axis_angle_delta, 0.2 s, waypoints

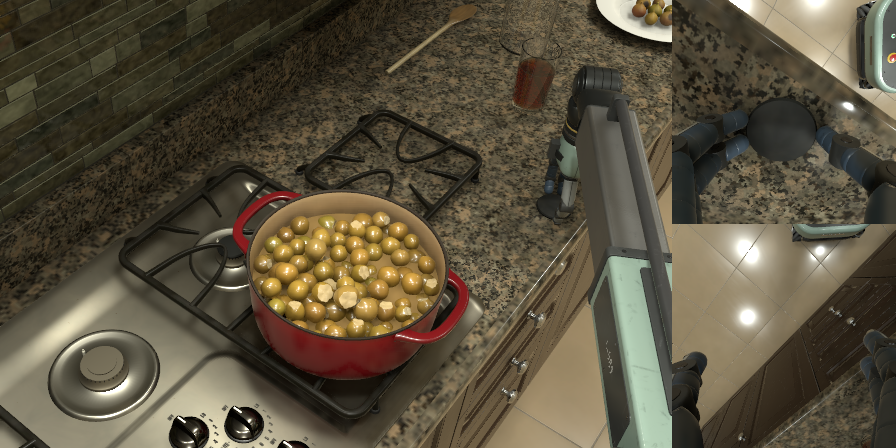R 573 -304 225, 0 0 -100, 0 100 0, 126, tips 0 -75 146, 12 74 147, -12 74 147. L 724 -11 16, 1 0 -100, -97 26 -1, 56, tips 0 36 145, 12 -37 146, -12 -38 146. Camera -240 567 981, 69 -14 -71, -14 -99 5

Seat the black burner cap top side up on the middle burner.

right position: 0.0 0.0 0.0
left position: 0.0 0.0 0.1; gripper: 5.3; thumb: 0.0 0.0 0.0; index: 0.0 0.1 0.0; middle: 0.0 0.0 0.0
